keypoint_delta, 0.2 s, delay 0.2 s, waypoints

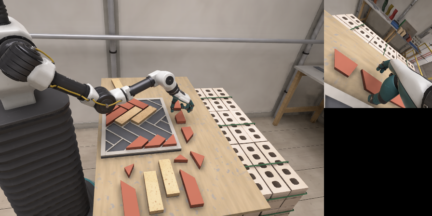R 154 655 946, 0 100 0, 98 0 18, 75, tips 14 2 124, 23 91 126, 6 91 125, -10 40 66, -21 39 60. Base. Camera 1616, 5 57 82, 100 -8 0

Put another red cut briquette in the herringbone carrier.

R500530500512500502488500498t500507500i500496500m500493500r500500499l499500499 B501500499
